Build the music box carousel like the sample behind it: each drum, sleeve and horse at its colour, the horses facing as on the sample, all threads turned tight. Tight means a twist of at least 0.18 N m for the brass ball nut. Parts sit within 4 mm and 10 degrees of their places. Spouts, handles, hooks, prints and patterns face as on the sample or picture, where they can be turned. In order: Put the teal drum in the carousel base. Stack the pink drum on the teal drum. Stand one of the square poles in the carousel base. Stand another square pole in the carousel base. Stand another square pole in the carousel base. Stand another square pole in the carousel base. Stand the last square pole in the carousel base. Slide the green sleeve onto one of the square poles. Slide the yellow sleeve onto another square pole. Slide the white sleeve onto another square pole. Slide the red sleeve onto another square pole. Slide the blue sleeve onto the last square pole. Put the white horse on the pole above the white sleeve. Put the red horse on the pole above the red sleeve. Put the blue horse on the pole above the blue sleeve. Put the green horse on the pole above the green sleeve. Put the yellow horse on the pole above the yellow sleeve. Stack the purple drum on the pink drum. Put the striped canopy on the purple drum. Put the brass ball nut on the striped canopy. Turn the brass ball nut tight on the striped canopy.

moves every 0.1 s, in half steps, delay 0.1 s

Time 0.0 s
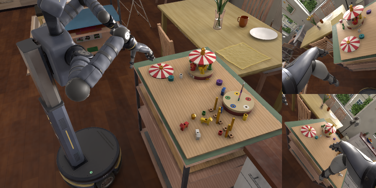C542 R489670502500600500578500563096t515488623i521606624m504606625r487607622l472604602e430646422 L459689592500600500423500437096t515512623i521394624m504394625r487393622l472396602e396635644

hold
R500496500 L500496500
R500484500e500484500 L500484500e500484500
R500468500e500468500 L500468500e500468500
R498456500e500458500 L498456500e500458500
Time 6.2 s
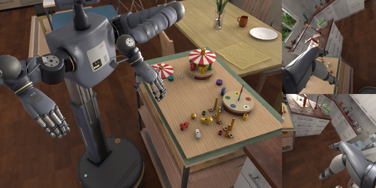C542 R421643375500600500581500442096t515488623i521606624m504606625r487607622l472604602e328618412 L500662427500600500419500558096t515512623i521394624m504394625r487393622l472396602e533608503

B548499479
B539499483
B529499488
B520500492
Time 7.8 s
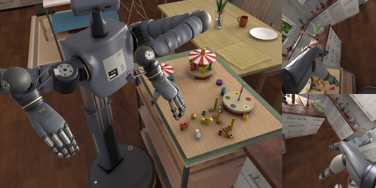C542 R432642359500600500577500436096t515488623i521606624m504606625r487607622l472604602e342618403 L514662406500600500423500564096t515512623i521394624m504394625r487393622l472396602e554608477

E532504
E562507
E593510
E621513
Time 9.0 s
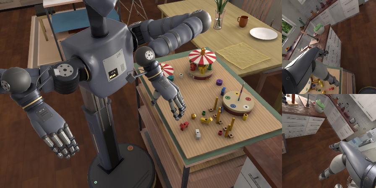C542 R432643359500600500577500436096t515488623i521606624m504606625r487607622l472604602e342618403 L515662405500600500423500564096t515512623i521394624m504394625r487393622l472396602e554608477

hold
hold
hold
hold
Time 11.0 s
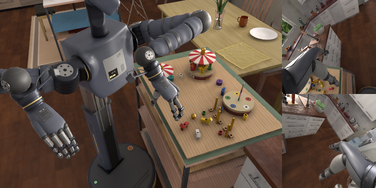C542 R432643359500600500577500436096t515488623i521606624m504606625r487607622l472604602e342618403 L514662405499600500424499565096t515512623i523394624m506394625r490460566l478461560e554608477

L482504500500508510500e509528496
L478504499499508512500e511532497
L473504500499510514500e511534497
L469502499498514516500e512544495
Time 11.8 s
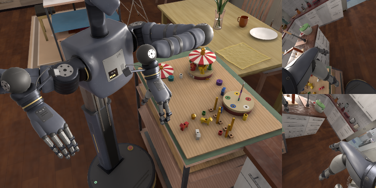C542 R432643359500600500577500436096t515488623i521606624m504606625r487607622l472604602e342618403 L502663405478598499436486576096t515512623i523394624m506394625r490460566l479461560e559623476

L470490503491516527500e508574502
L477488502489516528500e506578508
L483484504488514530500e505586512
L491482504486512530500e500588515
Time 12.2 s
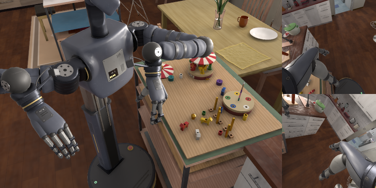C542 R432643359500600500577500436096t515488623i521606624m504606625r487607622l472604602e342618403 L495660405457590497451480585096t515512623i523394624m506394625r490460566l479461560e561644478

L501482504484510531500e499590522
L511482507482506531500e493594527
L522484510482504531500e486598530
L533486510480500530500e479596534
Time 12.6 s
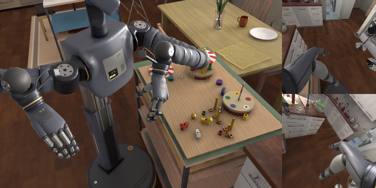C542 R432643359500600500577500436096t515488623i521606624m504606625r487607622l472604602e342618403 L494656406439579491461480590096t515512623i523394624m506394625r490460566l479461560e560659481

L542492513481496528500e475596541
L554498515481492526500e470592546
L565506520482490524500e464592553
L572514526480486522500e458588560
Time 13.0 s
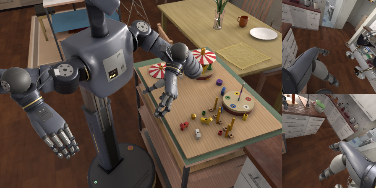C542 R432643359500600500577500436096t515488623i521606624m504606625r487607622l472604602e342618403 L505653408423560477461486591096t515512623i523394624m506394625r490460566l479461560e553685493

L579524532483482520500e453584565
L583534539485478517500e446576567
L585544548488474514500e441570572
L585554556491472510500e437562577
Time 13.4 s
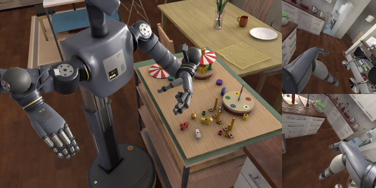C542 R432643359500600500577500436096t515488623i521606624m504606625r487607622l472604602e342618403 L520657414420546461452491587096t515512623i523394624m506394625r490460566l479461560e545698504

L585562564494472507500e435554579
L581566572497470503500e433544580
L575570580500468500500e432534584
L568572589505468497500e430526582
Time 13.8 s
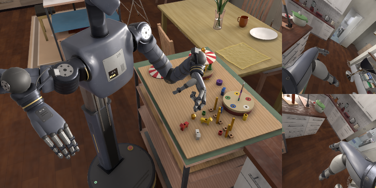C542 R432643359500600500577500436096t515488623i521606624m504606625r487607622l472604602e342618403 L539670427429539441434492575096t515512623i523394624m506394625r490460566l479461560e531710521

L563572596509470496500e431516580
L555568602512472495500e433508578
L546564606515474491500e433500578
L539562609517476490500e436492575
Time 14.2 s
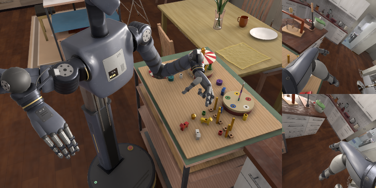C542 R432643359500600500577500436096t515488623i521606624m504606625r487607622l472604602e342618403 L556688451448546428417491555096t515512623i523394624m506394625r490460566l479461560e511714544

L533556609519476488500
L525546607522478487500
L519540606524482487500
L516534603524484487500e454470561
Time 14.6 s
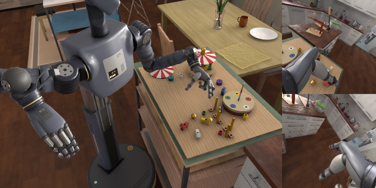C542 R432643359500600500577500436096t515488623i521606624m504606625r487607622l472604602e342618403 L562699472464559428409492540096t515512623i523394624m506394625r490460566l479461560e501711555

L511526597524486487500e456466559
L508518591523488489500e460466552
L506514584523490489500e464466545
L503508577523494489500e468466539
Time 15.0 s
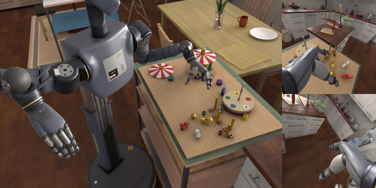C542 R432643359500600500577500436096t515488623i521606624m504606625r487607622l472604602e342618403 L566706497479575438404495527096t515512623i523394624m506394625r490460566l479461560e488703570

L501504570521494491500e473468534
L499502562518496492500e476470531
L499500553518496494500e481472528
L501498546516498494500e484476521
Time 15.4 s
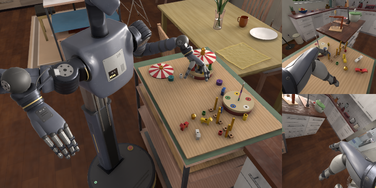C542 R432643359500600500577500436096t515488623i521606624m504606625r487607622l472604602e342618403 L566707511486584448403498523096t515512623i523394624m506394625r490460566l479461560e484697576

L501498537512498495500e485480517
L499498529509498496500e488484514
L499498520507500498500e491488510
L499498512505500497500
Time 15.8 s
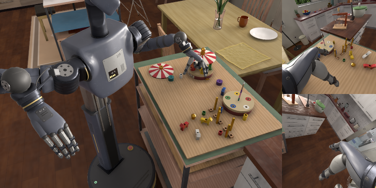C542 R432643359500600500577500436096t515488623i521606624m504606625r487607622l472604602e342618403 L566707520490590456402500521096t515512623i523394624m506394625r490460566l479461560e481693580

hold
L500500500
hold
hold
L493502513500494500500t500495501i500508501m500505500
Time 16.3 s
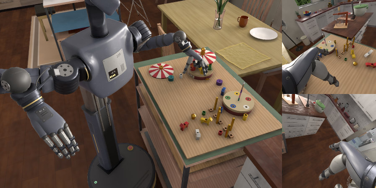C542 R432643359500600500577500436096t515488623i521606624m504606625r487607622l472604602e342618403 L566706521491591458402500521096t515512623i523394624m506394625r490460566l479461560e480692580

L483506529500488500500t500488501i500515501m500512500
L471522550500484500500t500487501i500514500m500512500
L460538568500486500500t500487500i501511500m500512500
L454548575500488502500t500490500i501505500m500511500
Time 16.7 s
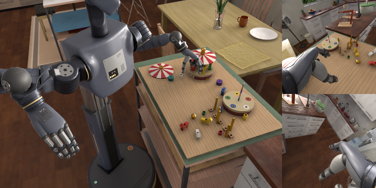C542 R432643359500600500577500436096t515488623i521606624m504606625r487607622l472604602e342618403 L562710529495591458401500512076t515499624i523410625m506406625r490460566l479461560e471692578

L457552574501488502500t500495500i500504500m500505500
L459554574502488500500i500501500m501500500
L459556572500490500500t500493500i500504500m500502500r500500499l500500499
L459558572500490500500t500498500i500501500r499500500l499500500
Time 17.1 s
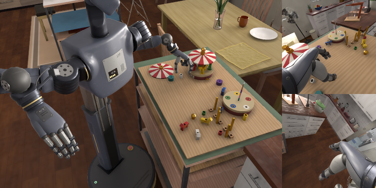C542 R432643359500600500577500436096t515488623i521606624m504606625r487607622l472604602e342618403 L553721546498591458400500503064t515492624i524415625m506413625r490460566l479461560e452689572

L459558572500490500500t500494500i500504500m500504500r500500499l500500499
L460560570500490500500t500502500i500499500m500501500r500500501l500500501
L461562566502488500500
L465558559502488500500
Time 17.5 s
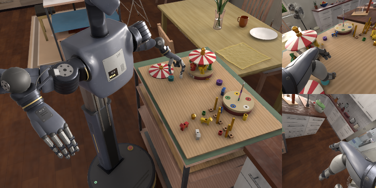C542 R432643359500600500577500436096t515488623i521606624m504606625r487607622l472604602e342618403 L543736563502591458400500494058t515489624i524417625m506416625r490460566l478461560e441687564

L472550547500488500500e487498486
L482538531500490500500e490492498
L490526516502492500500e493492502
L497512505e497496503
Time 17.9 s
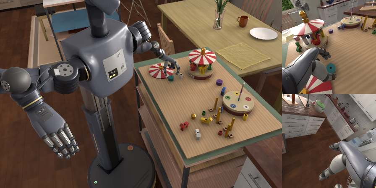C542 R432643359500600500577500436096t515488623i521606624m504606625r487607622l472604602e342618403 L538745571506591458401500487060t515490624i524416625m506416625r490460566l478461560e439686563

L500504502500498500500
hold
hold
L500506498t500496500i500504500m500504500
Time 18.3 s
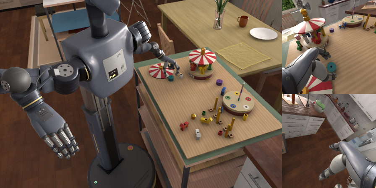C542 R432643359500600500577500436096t515488623i521606624m504606625r487607622l472604602e342618403 L538745571506591458401500486060t515490624i524416625m506416625r490460566l478461560e439686563

L500516498t500495500i500505500m500505500
L500522498t500495500i500505500m500505500
L500524498t500496500i500505500m500505500
L500520500t500496500i500505500m500505500
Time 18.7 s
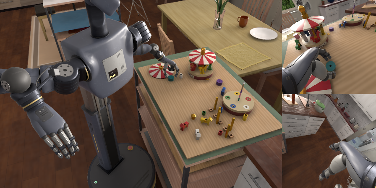C542 R432643359500600500577500436096t515488623i521606624m504606625r487607622l472604602e342618403 L538749571506591458401500486050t515486624i524421625m506421625r490460566l478461560e439688562

L500514500t500496500i500505500m500505500
L500508500t500496500i500505500m500505500
L500504500t500496500i500505500m500505500
Lt500496500i500505500m500505500
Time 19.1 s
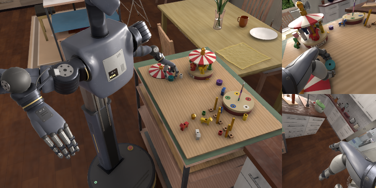C542 R432643359500600500577500436096t515488623i521606624m504606625r487607622l472604602e342618403 L538752571506591458401500486038t515481624i524428625m506428625r490460566l478461560e440689561

Lt500496500i500505500m500505500
Lt500501500i500505500m501500500
Lt500495499i499502499m500502499r500500499l501500499
Lt500487498i499503499m500505498r500500497l501500497
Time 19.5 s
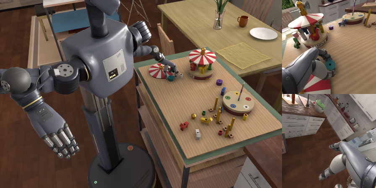C542 R432643359500600500577500436096t515488623i521606624m504606625r487607622l472604602e342618403 L538752571506591458401500486035t515481625i524432626m506430626r490460566l479461560e440689561

L502488500t501480496i499506498m500508497
L507472496500502500500i499508498r500500497l501500497
L523452483500504500500t502482496i499509498m500510497r500500497l501500497
L540438471500506500500r500500497
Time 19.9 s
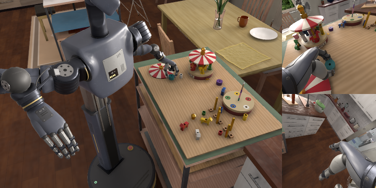C542 R432643359500600500577500436096t515488623i521606624m504606625r487607622l472604602e342618403 L540748570506591458401500487032t515478624i524432625m507430625r490460563l479461556e440688562

L558434459500508502500m499510497r500500497l500500498
L570438451500508502500r500500497l500500498
L575444447498506500500
L578450443499504498500r500499498l500499498e568522525
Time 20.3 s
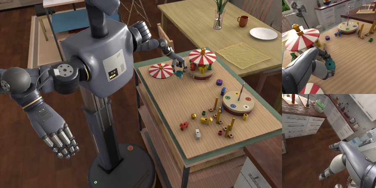C542 R432643359500600500577500436096t515488623i521606624m504606625r487607622l472604602e342618403 L553734560503591458400499492032t515478625i524432625m506431625r490461559l479461554e447686570

L577452441500504500500e581544508
L579454441500504500500e589546506
L580456442500504498500r500499499l500499499e596530513
L580458442500506500500e600514519
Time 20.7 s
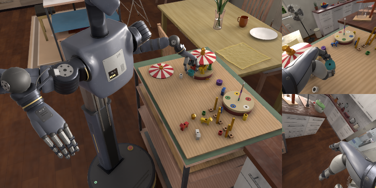C542 R432643359500600500577500436096t515488623i521606624m504606625r487607622l472604602e342618403 L572722546502591458400500496032t515478625i524432625m506431625r490459557l479460552e469695575

L580460442500506500500
L580462442500504500500m500509497r499499499l500499499
L581464440500504500500
L581466440500504498500
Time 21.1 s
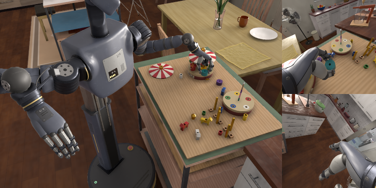C542 R432643359500600500577500436096t515488623i521606624m504606625r487607622l472604602e342618403 L587715534500591458400499499032t515478625i524432625m506431625r490458556l478458551e487696577

L581466440500504498500r500498499
L583468440500504500500
L583470438500504500500
L583472438498504500500
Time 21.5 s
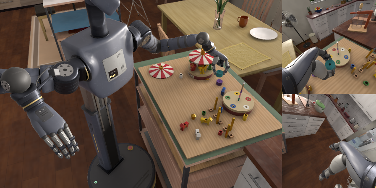C542 R432643359500600500577500436096t515488623i521606624m504606625r487607622l472604602e342618403 L606708521498591458400499503032t515478625i524432625m506431625r490457555l478458550e511693576

L584476436499506498500
L581480438500506498500
L574486444500506498500
L565494452498506500500
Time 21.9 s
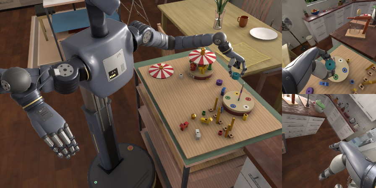C542 R432643359500600500577500436096t515488623i521606624m504606625r487607622l472604602e342618403 L626703506496591458400499507032t515478625i524432625m506431625r490457555l478458550e537683568

L544506466498508500500
L523512481
L508512492
L501504496500502498500
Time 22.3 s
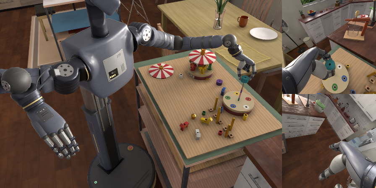C542 R432643359500600500577500436096t515488623i521606624m504606625r487607622l472604602e342618403 L632704502495591458401499511032t515478625i524432625m506431625r490457555l478458550e543682563

hold
hold
hold
L498504500502500500500
L498508500506500500500
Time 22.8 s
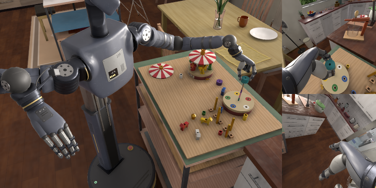C542 R432643359500600500577500436096t515488623i521606624m504606625r487607622l472604602e342618403 L632704501495591459401500512032t515478625i524432625m506431625r490457555l478458550e543682563

L500508500
L500508498
L500510498
L500508500
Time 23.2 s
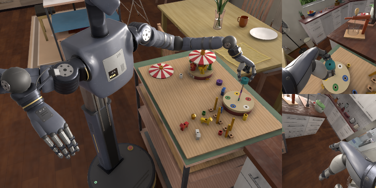C542 R432643359500600500577500436096t515488623i521606624m504606625r487607622l472604602e342618403 L632706501495592461401500512032t515478625i524432625m506431625r490457555l478458550e543682563

hold
hold
L498500500
hold
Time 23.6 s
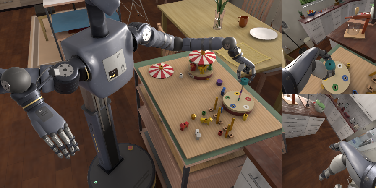C542 R432643359500600500577500436096t515488623i521606624m504606625r487607622l472604602e342618403 L632707501495592461401500512032t515478625i524432625m506431625r490457555l478458550e543682563

L500502500
L500514500
L500530500
L500550500
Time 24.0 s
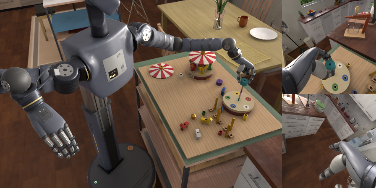C542 R432643359500600500577500436096t515488623i521606624m504606625r487607622l472604602e342618403 L632709501495592461401500512032t515478625i524432625m506431625r490457555l478458550e542683563

L500564500
L500570500
L500570500
L500570500
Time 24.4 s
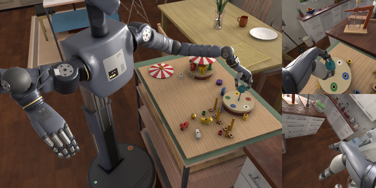C542 R432643359500600500577500436096t515488623i521606624m504606625r487607622l472604602e342618403 L632723501495592461401500512032t515478625i524432625m506431625r490457555l478458550e540688561

L500568500
L500558500
L500544500
L500530500
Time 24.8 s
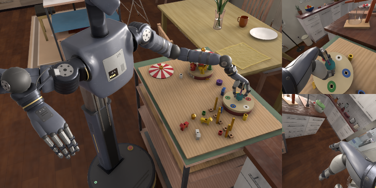C542 R432643359500600500577500436096t515488623i521606624m504606625r487607622l472604602e342618403 L632738501495592461401500512032t515478625i524432625m506431625r490457555l478458550e537693557

L500520500
hold
hold
hold
